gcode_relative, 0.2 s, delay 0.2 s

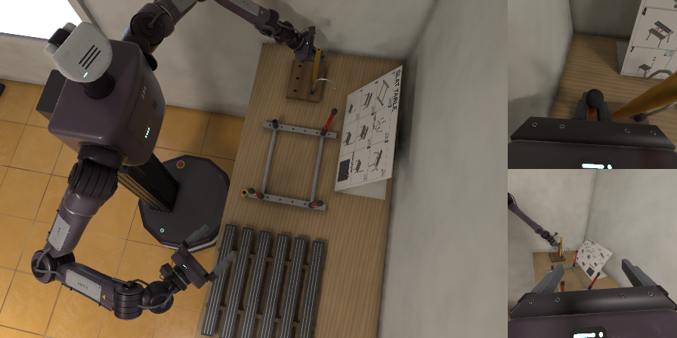R 402 -301 423, 56 82 -7, 80 -52 30, 110. L 585 542 100, 74 2 -67, 2 -100 0, 15. Base. Camera 605 -428 1541, -13 30 -95, 98 21 -6

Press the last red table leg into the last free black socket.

T1 G91 G1 X4.4 Y3.2 Z-0.7 A1.6 B2.1 C-0.2 S110.0
T2 G91 G1 X-1.7 Y-0.4 Z25.0 A0.0 B0.0 C0.0 S0.4
